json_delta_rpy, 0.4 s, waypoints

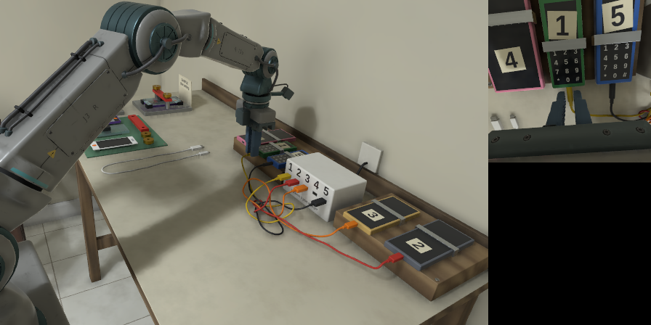R 688 184 877, 2 0 -100, -12 -99 0, 13. Base. Camera 92 -486 1278, 58 68 -44, 78 -62 8

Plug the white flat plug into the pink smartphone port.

{"arm": {"position": {"x": -31.4, "y": 44.9, "z": 24.3}, "rotation": {"roll": 0.0, "pitch": 0.0, "yaw": 1.3}}}
